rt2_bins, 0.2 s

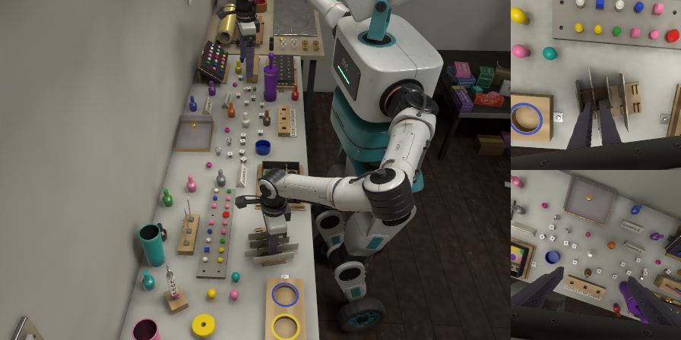R 379 -340 262, 0 0 -100, 0 -100 0, 128. L 409 299 34, -1 0 -100, 1 -100 0, 14. Base. Camera 578 1018 1029, -12 -72 -69, -99 17 0

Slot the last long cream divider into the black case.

0 128 128 128 128 128 128 0 128 128 128 128 128 128 255 128 128 128
